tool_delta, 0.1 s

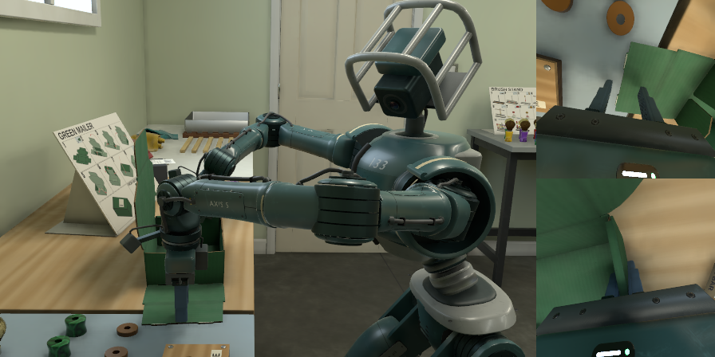R -205 458 1270, -46 89 -5, -11 0 99, 9. L -143 448 891, -2 100 9, -11 -9 99, 46. Base. Camera 481, 0 23 97, 100 -2 0

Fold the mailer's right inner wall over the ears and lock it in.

R496498509501501500491 L502506511501499500500 B500500500
